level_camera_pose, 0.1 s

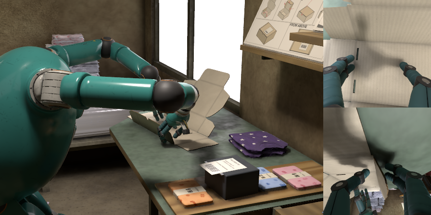R 30 542 1503, -26 83 49, -88 1 -47, 33, tips 0 -26 145, 12 25 147, -12 24 146. L 20 549 1716, 30 92 24, 53 5 -85, 103, tips 0 61 146, 12 -59 147, -12 -60 146. Base. Camera 571, 0 27 96, 100 0 0
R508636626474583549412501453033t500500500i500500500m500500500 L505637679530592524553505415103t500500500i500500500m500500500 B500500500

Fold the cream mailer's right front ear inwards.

R508636626472581551412499452033t500500501i500499500 L504640680526593527552510415089t500493501
